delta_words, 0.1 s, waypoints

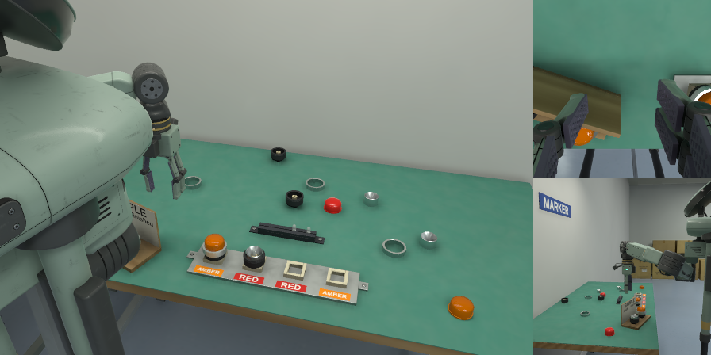R -230 563 874, 1 100 0, 97 -1 -25, 59. Base. Camera 716, 0 52 85, 100 -1 0

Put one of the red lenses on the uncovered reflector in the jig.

R left 93 up 10 away 46 cw 1 B500500500
